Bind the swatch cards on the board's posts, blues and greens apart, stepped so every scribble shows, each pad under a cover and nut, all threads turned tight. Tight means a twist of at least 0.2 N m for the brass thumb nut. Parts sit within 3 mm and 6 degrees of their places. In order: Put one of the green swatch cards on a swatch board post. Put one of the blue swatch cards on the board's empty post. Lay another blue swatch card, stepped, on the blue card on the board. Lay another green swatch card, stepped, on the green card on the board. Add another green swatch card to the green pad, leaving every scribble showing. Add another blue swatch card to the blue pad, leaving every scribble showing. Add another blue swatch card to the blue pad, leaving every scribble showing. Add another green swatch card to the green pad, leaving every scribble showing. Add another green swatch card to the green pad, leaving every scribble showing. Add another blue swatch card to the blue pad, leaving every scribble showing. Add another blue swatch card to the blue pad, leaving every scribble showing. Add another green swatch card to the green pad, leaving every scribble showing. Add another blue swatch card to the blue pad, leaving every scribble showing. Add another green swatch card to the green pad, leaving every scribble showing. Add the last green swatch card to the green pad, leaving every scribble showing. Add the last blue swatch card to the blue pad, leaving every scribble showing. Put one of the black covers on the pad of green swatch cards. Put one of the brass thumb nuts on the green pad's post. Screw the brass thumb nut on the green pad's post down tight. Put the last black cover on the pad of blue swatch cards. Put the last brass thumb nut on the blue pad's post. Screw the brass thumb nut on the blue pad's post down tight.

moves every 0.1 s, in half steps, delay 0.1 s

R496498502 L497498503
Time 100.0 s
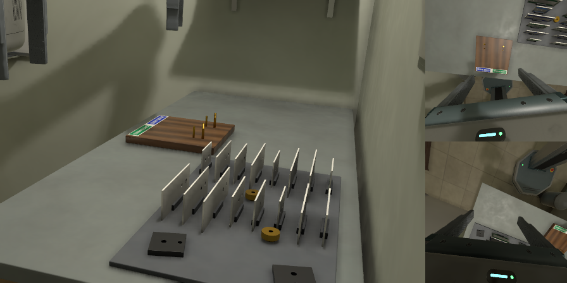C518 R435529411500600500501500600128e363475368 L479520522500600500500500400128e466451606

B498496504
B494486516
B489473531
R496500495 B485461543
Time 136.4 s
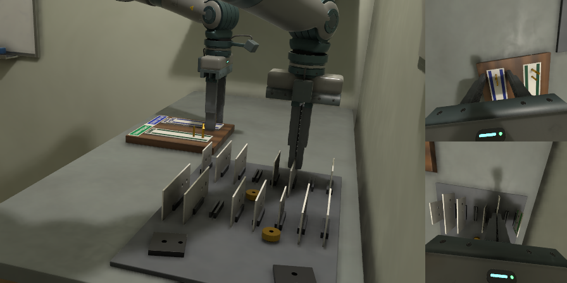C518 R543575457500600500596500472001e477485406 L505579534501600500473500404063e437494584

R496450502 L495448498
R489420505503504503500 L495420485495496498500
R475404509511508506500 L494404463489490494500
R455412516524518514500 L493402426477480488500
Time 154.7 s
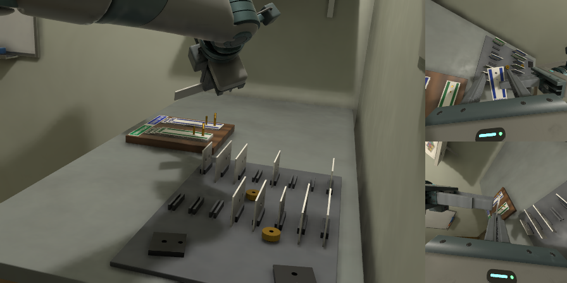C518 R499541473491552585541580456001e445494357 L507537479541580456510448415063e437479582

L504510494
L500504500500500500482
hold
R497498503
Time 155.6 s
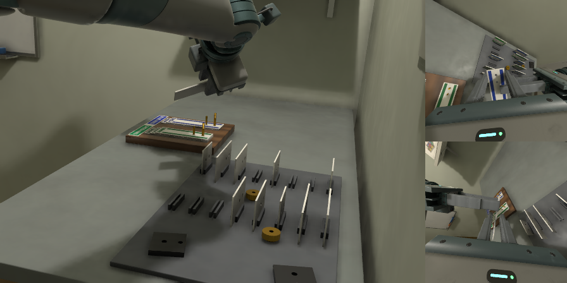C518 R500541473491551585541580456022e445494357 L508540477541580456510448415050e438481580

R497496499 L498498505
R497486484 L496506526506506504500
R501478467499498498500 L492520552514512507500
R502480455490492493500 L490536585525520513500
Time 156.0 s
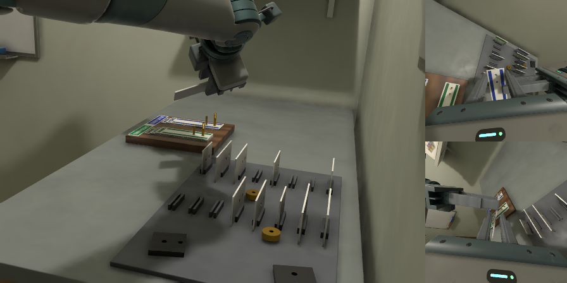C518 R500540472491552585541580456022e444494357 L508541479539581457509450414050e438481581

R505492458479482487500 L488548615534526518500
R507512471465472481500 L486556635538530522500
R508528483457466477500 L485560649542534525500
R508538492454464475500e555470554 L485562653544534524500
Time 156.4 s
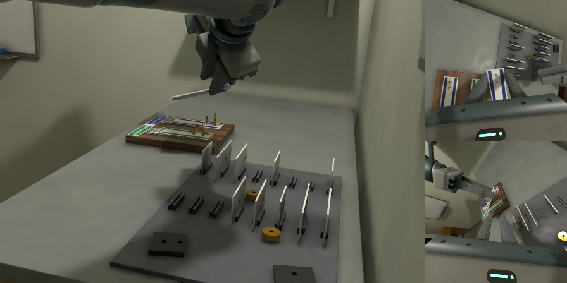C518 R501540465486564576553570451022e445491357 L507549499524592469498469405050e436482585

R508540494454464475500 L484560651544536524500
R509538491453464473500 L485558643543532523500
R511536491453464473500 L485554625538530520500
R511536491453464473500 L491554587528520514500
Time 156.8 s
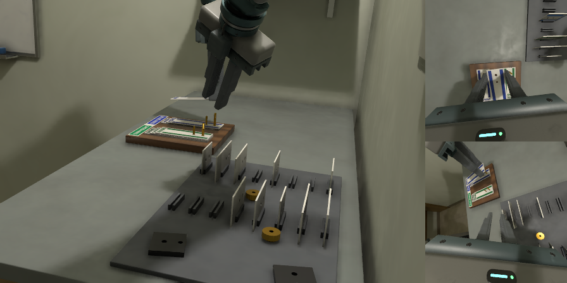C518 R503548463484584551573545449022e454486366 L505561525505599491481492402050e436483587

R512534492453462473500 L493550549517512508500
R514534492453462473500 L496532519
R515534493454464475500
R512542492456466476500
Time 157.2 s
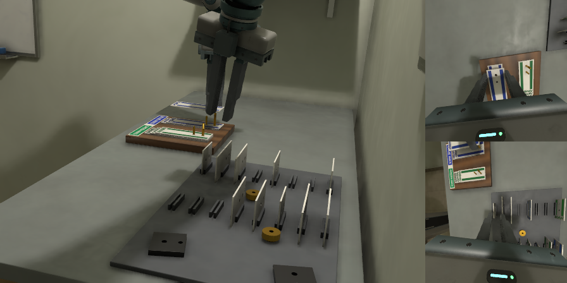C518 R506555462490597522589518459022e462482376 L504569534500600500474500404050e437487585

R510548493462472480500
R507550497476480485500
R504548498488490492500e517508528
R500532500e508506514
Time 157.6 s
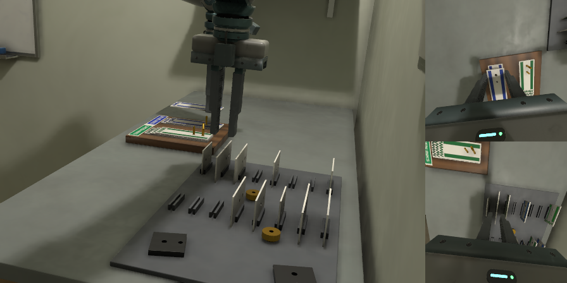C518 R508563461500600501596501472022e468481385 L504569534500600500474500404050e437487585

Re507506510
L496500502
hold
hold
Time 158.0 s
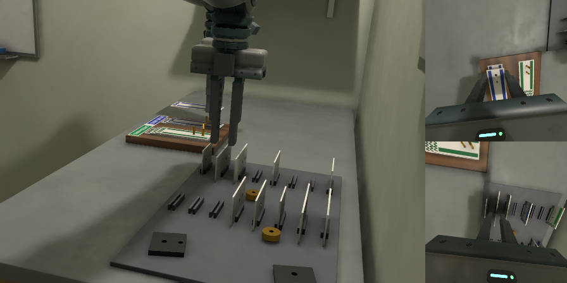C518 R508566460500600500596500473022e469482387 L504569534500600500474500404050e437487585

R496510502 L498502501
R496522502 L500508500500498500500
R496532502 L500510500
R496532502 L500512500
